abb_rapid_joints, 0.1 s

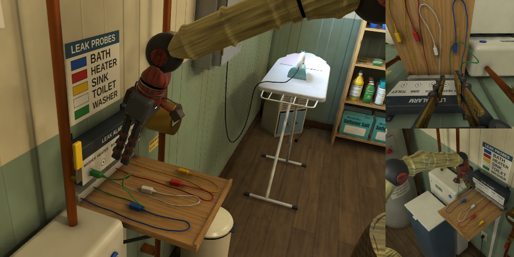R joints 1 16 36 66 -2 42 5, 777 -21 146, 34 -3 -94, 9 100 0, 26. Torso joints 234. Camera 456 694 589, 19 -88 -43, -97 -25 7
MoveAbsJ [1.3,15.8,35.6,66.4,-1.7,42.0,4.7], vmax, fine, tool0;
g_MoveTo 26.0;
Set_torso [234.3];

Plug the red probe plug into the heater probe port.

MoveAbsJ [4.7,10.6,37.8,71.9,0.8,40.1,-2.3], vmax, fine, tool0;
